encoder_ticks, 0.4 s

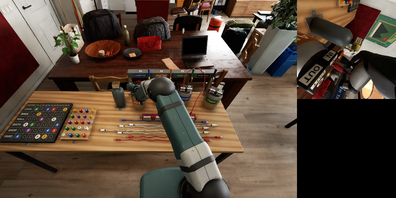R joints -22 62 83 -38 -76, 780 264 245, 89 -27 -38, 29 96 0, 8, tips 17 31 105, 18 64 107, 6 44 66. Torso joints 801. Base. Camera 18 172 949, 65 -1 -76, -1 -100 0
1794,2758,2991,1618,1180,8,17,31,105,18,64,107,6,44,66,801,0,0,2048

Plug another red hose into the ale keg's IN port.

1795,2759,2989,1618,1181,3,18,34,107,18,60,108,6,44,74,801,0,0,2048
